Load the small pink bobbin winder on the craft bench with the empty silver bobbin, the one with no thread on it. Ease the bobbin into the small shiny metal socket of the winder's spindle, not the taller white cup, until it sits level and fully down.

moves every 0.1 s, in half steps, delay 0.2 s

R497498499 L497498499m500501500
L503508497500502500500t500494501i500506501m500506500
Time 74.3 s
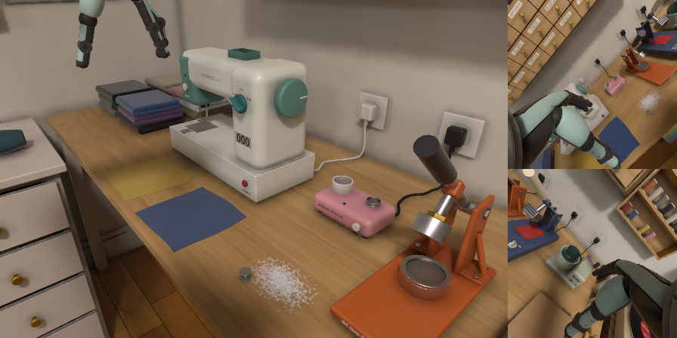C527 R604533232500600500578500562080t513490603i518589604m503590605e559526158 L460517363500600500422500438081t513510603i518411604m503410605e385521352

L509524496500508500500t500489501i500511501m500512500
L518544497500512500500t500488501i500513501m500512500
L528564495500516500500t500488500i500511500m500512500
L533576495500518500500t500489500i500511500m500512500
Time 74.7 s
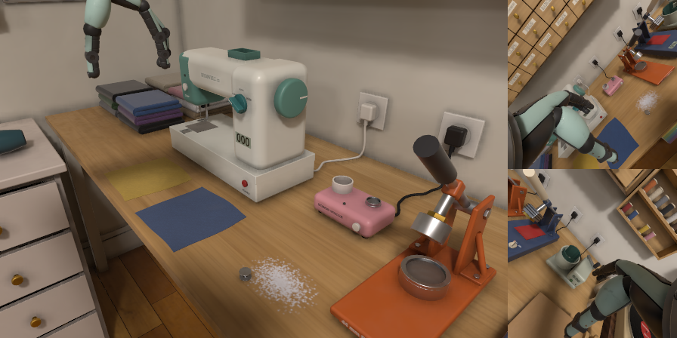C527 R603533232500600500578500562080t513490603i518589604m503590605e560526158 L462523363500600500419500442067t513501605i518422606m504421605e384523352

L534580494499518498500t500488500i500510500m500512500
L536582493501518497500t500495500i500502500m500501500
L536582493501520497500t501484498i500509499m500504499
L535582491499520498500t500498500i500504500m500504500
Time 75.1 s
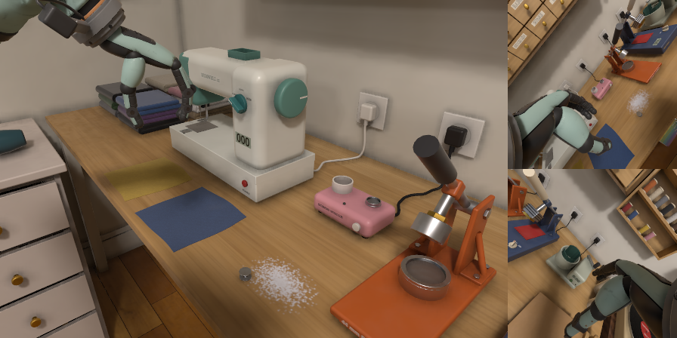C527 R603533232500600500578500562080t513490603i518589604m503590605e559526158 L472543362500600500411500455043t513488605i518433606m504432605e384530354

L536584493500518500500t500497500i500504500m500503500
L536584493500518500500t501487497i500511498m500507499e512504508
L536582493499518498500t500501500i500499500m500501500e515508511
L536582493501518497500i500497500e524518516
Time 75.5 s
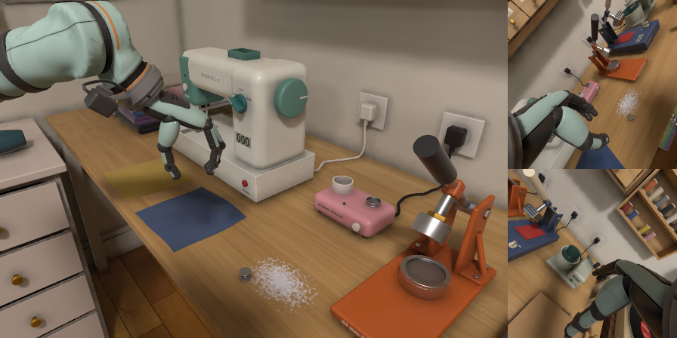C527 R603533232500600500578500562080t513490603i518589604m503590605e559525158 L479560361499600500406499467029t513480604i518440605m504437605e385533355

Re505504507 L535584496501518497500e530548520
R499496498 L535580496499516498500e535574522
L534574494499514498500e536584517
L530566494e533576510
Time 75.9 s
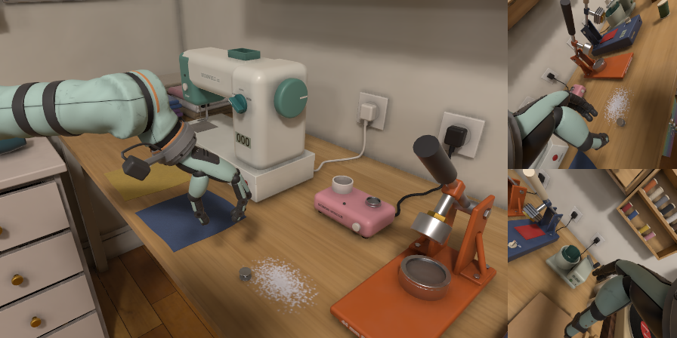C527 R604533232500600500578500562080t513490603i518589604m503590605e560526158 L487579360499600500402499480034t513483604i518437605m504437605e391542359

L524556494502504499500
L519540494
L514530496
L508518499
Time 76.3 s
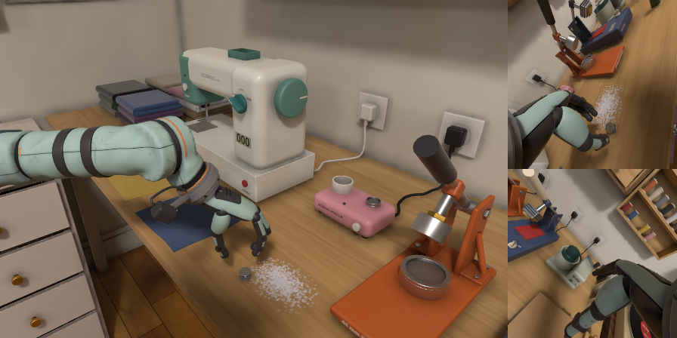C527 R604533232500600500578500562080t513490603i518589604m503590605e559525158 L494593358500600500401500484034t513484604i518437605m504437605e397555360

hold
hold
hold
hold
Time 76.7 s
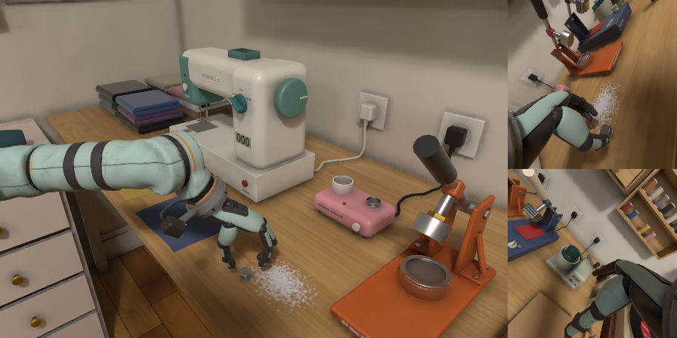C527 R604533232500600500578500562080t513490603i518589604m503590605e559525158 L495595358500600500401500484034t513484604i518437605m504437605e398557360

L497496499
L496494500
hold
hold
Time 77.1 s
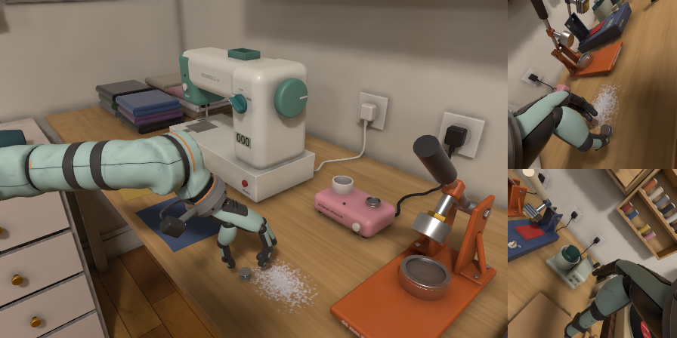C527 R604533232500600500578500562080t513490603i518589604m503590605e559525158 L494595358500600500401500484034t513484604i518437605m504437605e398557360

hold
L499500498
L497504499497498499500
L496506500
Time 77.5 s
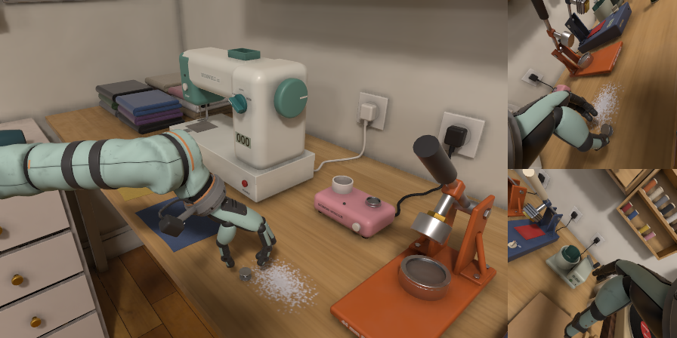C527 R604533232500600500578500562080t513490603i518589604m503590605e559525158 L494595358500600500401500484034t513484604i518437605m504437605e398557360

L496508502500500500500
L498508501
L497508499
L497508499
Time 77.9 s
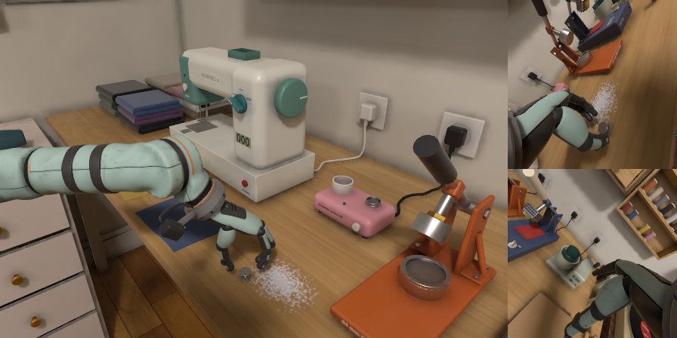C527 R604533232500600500578500562080t513490603i518589604m503590605e559525158 L494597359500600500401500484034t513484604i518437605m504437605e397558360

L497508499
L497508499
L497508499
L498508501
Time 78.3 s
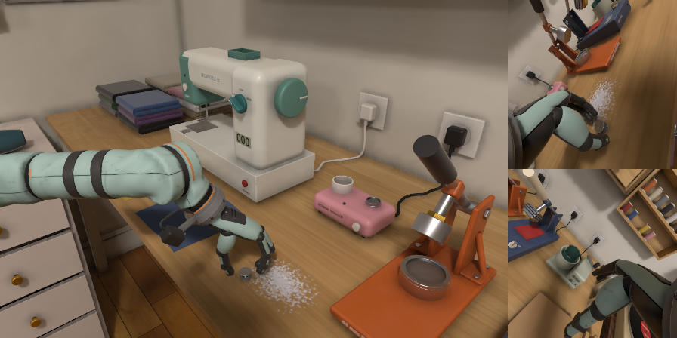C527 R604533232500600500578500562080t513490603i518589604m503590605e559525158 L494600359500600499401500484034t513484604i518437605m504437605e397560359

L498508501
L499508498
L497498499
hold
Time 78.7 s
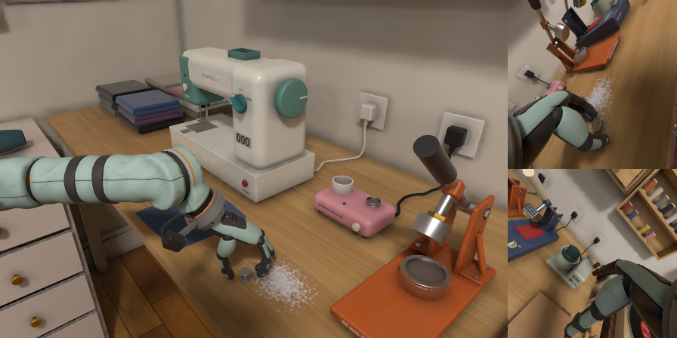C527 R604533232500600500578500562080t513490603i518589604m503590605e559525158 L494601359500600500401500484034t513484604i518437605m504437605e397561359

Lt500501500
hold
hold
hold
